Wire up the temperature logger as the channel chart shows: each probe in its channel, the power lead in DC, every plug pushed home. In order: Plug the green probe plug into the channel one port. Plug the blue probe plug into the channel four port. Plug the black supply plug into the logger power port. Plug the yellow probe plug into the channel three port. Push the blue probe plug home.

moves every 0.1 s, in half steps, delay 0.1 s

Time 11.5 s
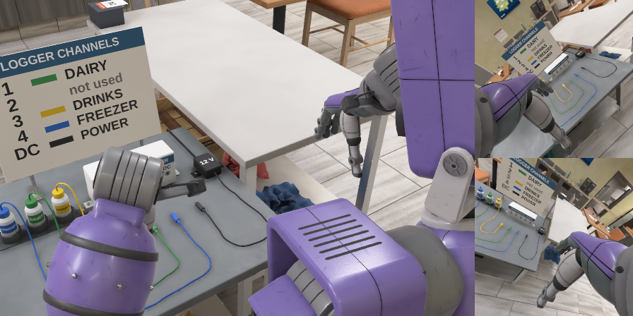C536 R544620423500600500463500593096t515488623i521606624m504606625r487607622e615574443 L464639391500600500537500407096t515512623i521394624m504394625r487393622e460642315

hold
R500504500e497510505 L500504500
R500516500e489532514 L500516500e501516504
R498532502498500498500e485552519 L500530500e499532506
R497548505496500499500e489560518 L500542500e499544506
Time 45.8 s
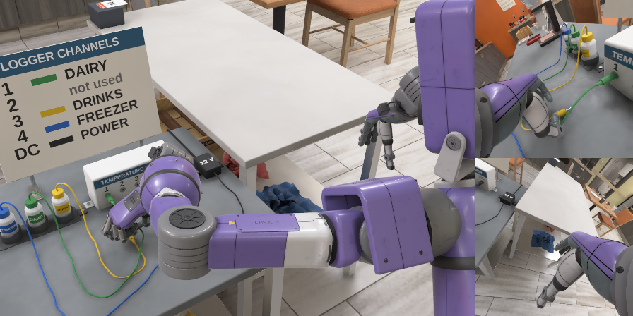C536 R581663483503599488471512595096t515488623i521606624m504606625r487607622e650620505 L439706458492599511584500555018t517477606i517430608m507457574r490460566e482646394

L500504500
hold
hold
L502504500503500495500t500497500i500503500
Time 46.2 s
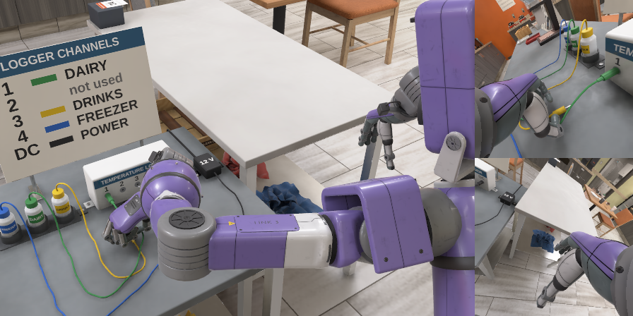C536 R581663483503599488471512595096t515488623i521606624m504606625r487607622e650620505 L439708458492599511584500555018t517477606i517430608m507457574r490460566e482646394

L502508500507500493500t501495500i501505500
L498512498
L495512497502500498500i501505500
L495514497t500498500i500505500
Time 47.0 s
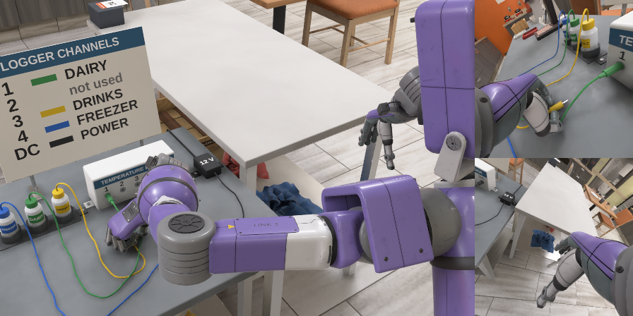C536 R581663483503599488471512595096t515488623i521606624m504606625r487607622e650620505 L439712457496599514583496555005t518469607i518441608m507457574r490460566e482648393

Lt500496500i501505500
Lt500497498i500504498
Lt501487493i502512492m500500498r500500498
Lt503479487i504519486m500500497r500500497
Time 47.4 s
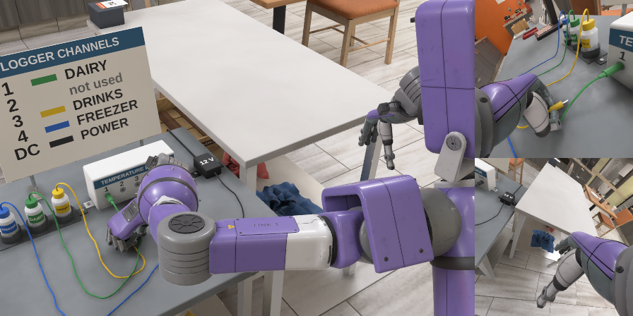C536 R581663483503599488471512595096t515488623i521606624m504606625r487607622e650620505 L439712457496599514583496555002t517467606i519444608m507457574r490460566e482648393

Lt503477486i504521485m500500497r500500497
Lm500500497r500500497
L500494498i504521485m500500497r500500497
L499486496t504478486m500500497r500500497
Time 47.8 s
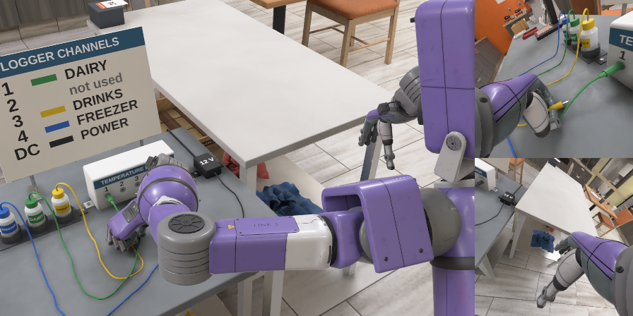C536 R581663483503599488471512595096t515488623i521606624m504606625r487607622e650620505 L439712457496599514583496555000t517465605i519445608m507457570r490460562e482648393

L500466500502500498500t504477486i505522484m500500497r500500497
L502444508503500495500
L504444530503502495500m500500497r500499498
L504460564503502495500e497446560
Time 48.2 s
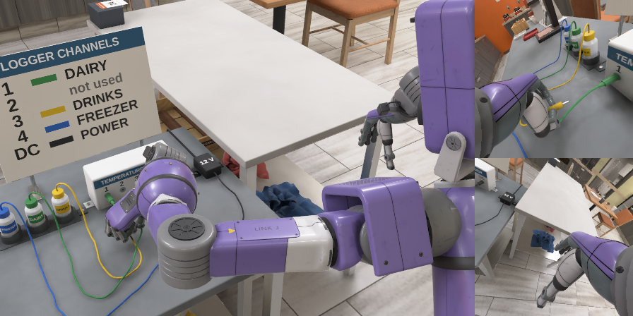C536 R581663483503599488471512595096t515488623i521606624m504606625r487607622e650620505 L439703458498599516583493555000t517465606i519445608m507457566r490460558e482648392

L508478592503502495500
L518494602503504495500t504477485i505522483m500499498r500499499
L525504595503504495500
L526516583503502495500
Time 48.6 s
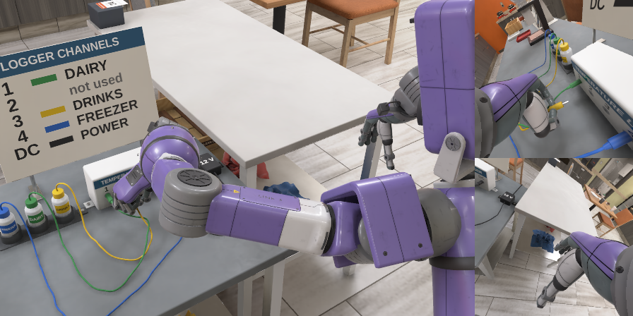C536 R581663483503599488471512595096t515488623i521606624m504606625r487607622e650620505 L442700477502598518584489553000t516465606i519445608m507456564r490458557e482636408

L516518560504500497500m500499499r500499499
L504516540504502497500
L496510519
L497504507
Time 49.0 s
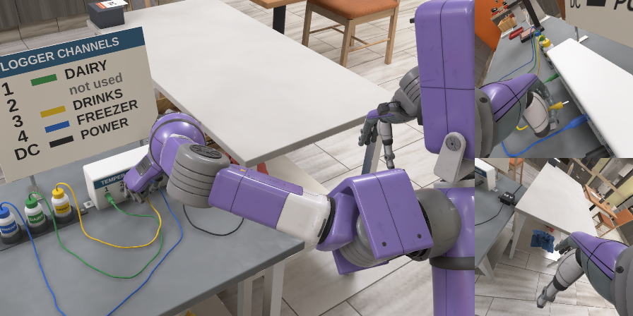C536 R581663483503599488471512595096t515488623i521606624m504606625r487607622e650620505 L444703489504598519585486552000t517465606i519445608m507455562r490457556e485633422

hold
hold
hold
L498500500500494500500
L497498505498482498500
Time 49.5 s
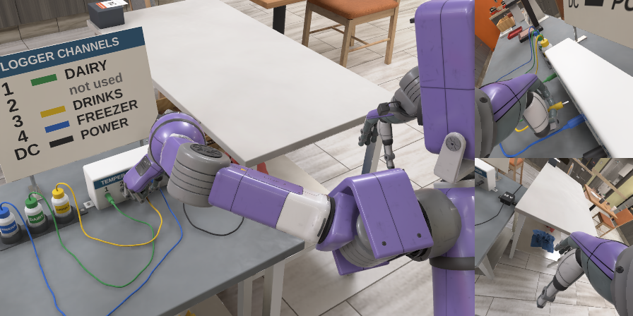C536 R581663483503599488471512595096t515488623i521606624m504606625r487607622e650620504 L444703489504598520585486551000t517465606i519445608m507455562r490457556e485633423

L496498509496482499500
L496498511498490498500
L496500509
L496500509
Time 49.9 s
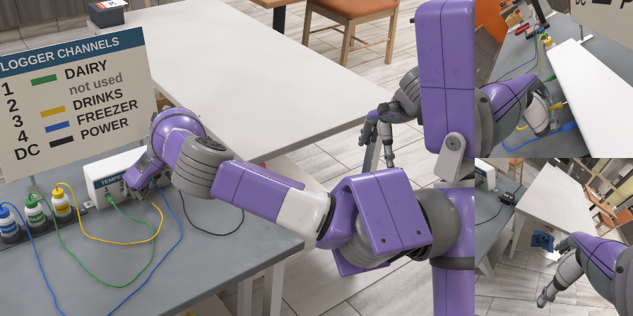C536 R581663483503599488471512595096t515488623i521606624m504606625r487607622e650620505 L443703491503598518579486560000t516465606i519445608m507455562r490457556e486633428

L496500509
L496500511500500502500
L494500513
L495500515
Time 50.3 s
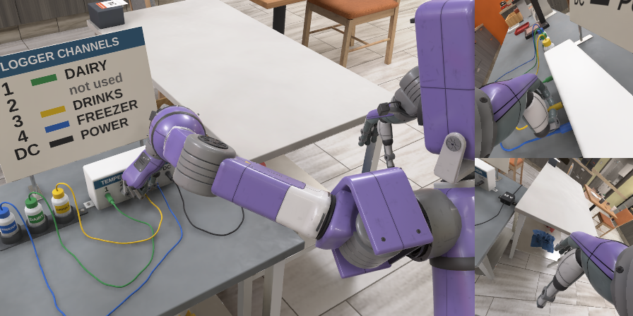C536 R581663483503599488471512595096t515488623i521606624m504606625r487607622e650620505 L443703492503598518579486560000t516465606i519445608m507455562r490457556e487633430

L497498515
L497498517
L496498519
L496498521
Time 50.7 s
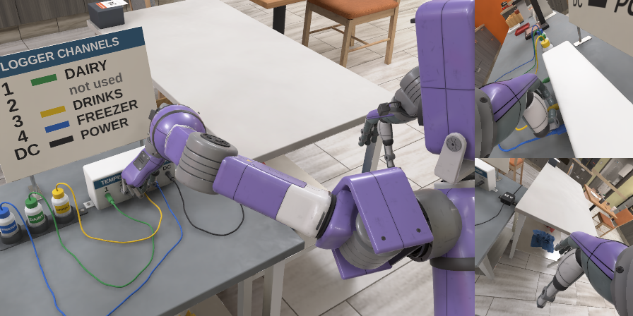C536 R581663483503599489471512595096t515488623i521606624m504606625r487607622e650620504 L442703493503598518578487561000t515464606i519445608m507455562r490457556e488634432

L498500519
hold
hold
hold
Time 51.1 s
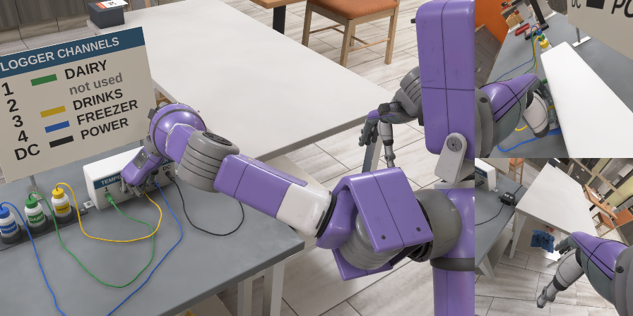C536 R581663482503599489471512595096t515488623i521606624m504606625r487607622e650620504 L441703494503598518578487561000t515464605i519445608m507455562r490457556e488634434

L501500504
L501500494
L501500494
hold
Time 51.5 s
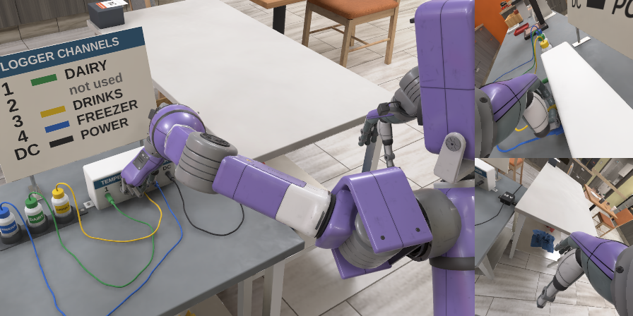C536 R581663483503599488471512595096t515488623i521606624m504606625r487607622e650620505 L441703494503598519579486560000t516464606i519445608m507455562r490457556e488634432

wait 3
L500500500t502488494i503513493
L498500500t499500500i500501500
Lt500501500i500499500
Lt500501499i500499499
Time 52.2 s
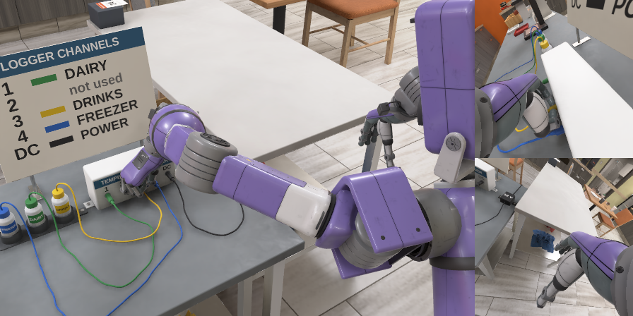C536 R581663483503599488471512595096t515488623i521606624m504606625r487607622e650620505 L441703494503598519579486560001t516466607i518444609m507455562r490457556e488634432

Lt500502499i500499499
Lt500503500i500498500
Lt501506501i500492499m500501504r500501504
Lt501506501i499493499m500502507r500502506
Lt502504500i500498499m500501508r500503507
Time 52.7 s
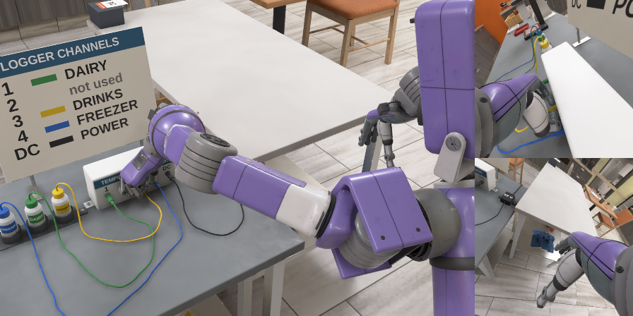C536 R581663483503599488471512595096t515488623i521606624m504606625r487607622e650620505 L441703493503598519579486560007t516469606i518440609m507455563r490457557e488634432

L502496502t501509500i499496500m499500506r500501505
L504488499t501514500i499491500m499500505r500500504
L508472490t498518502i498485500
L514456479496502503500t498509503i498488501m500500502
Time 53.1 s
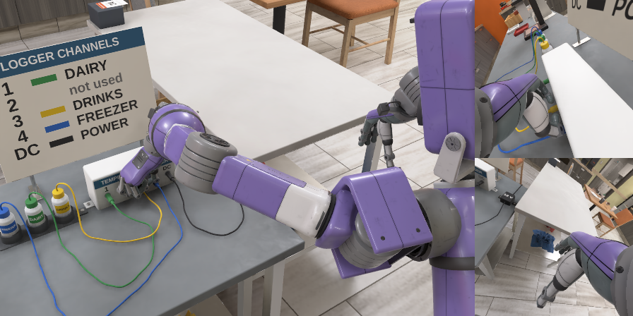C536 R581663483503599488471512595096t515488623i521606624m504606625r487607622e650620505 L441702493503598519579486560020t518479606i517432608m506457572r490460564e488633431

L522446467497504505500t498502501
L532448453495504507500t499497500
L538452444495502507500
L541456439495502507500t500499500
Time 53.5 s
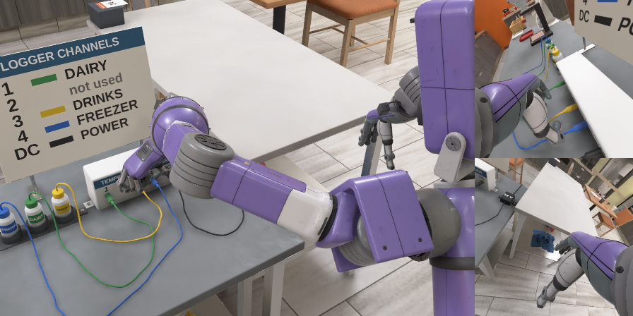C536 R581663483503599488471512595096t515488623i521606624m504606625r487607622e650620505 L446692487500599517581490558033t515487608i516421609m506457574r490459566e486628422

L540460441495504507500
L535466448495504505500
L527474460495504505500
L517484474495502505500
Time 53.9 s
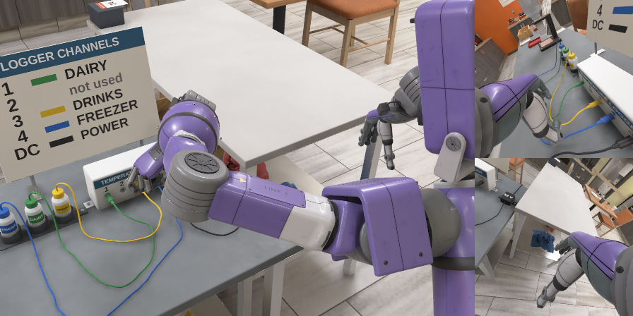C536 R581663483503599488471512595096t515488623i521606624m504606625r487607622e650620505 L454683475495599514582496557032t515486608i516421609m506457574r490459566e484628407

L509492486495502505500
L503496495
hold
hold
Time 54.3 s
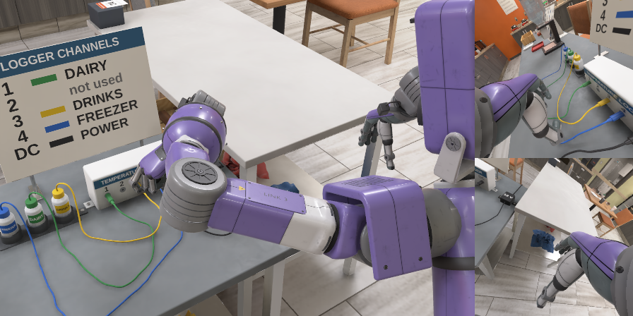C536 R581663483503599488471512595096t515488623i521606624m504606625r487607622e650620505 L456681471492599512583500555032t515486608i516421609m506457574r490459566e484629404

hold
hold
hold
hold
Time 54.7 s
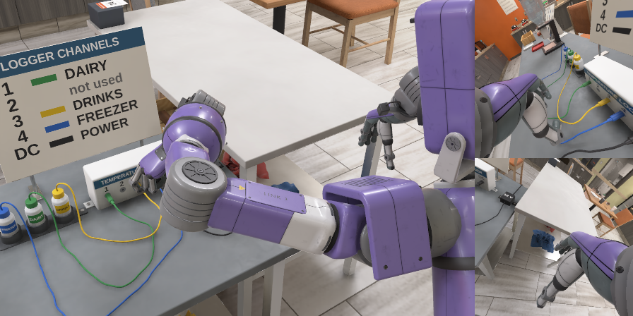C536 R581663483503599488471512595096t515488623i521606624m504606625r487607622e650620504 L456681471492599512583500555032t515486608i516421609m506457574r490459566e484629404

hold
hold
hold
hold
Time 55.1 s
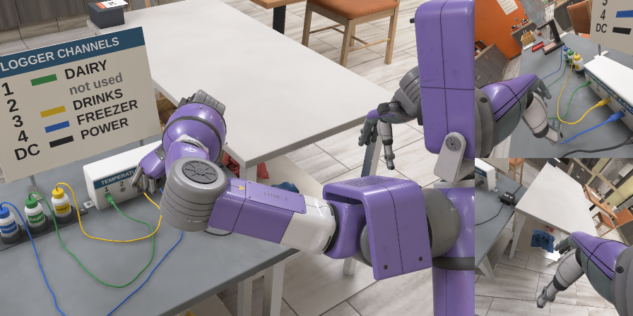C536 R581663483503599488471512595096t515488623i521606624m504606625r487607622e650620504 L456681471492599512583500555032t515486608i516421609m506457574r490459566e484629404

done
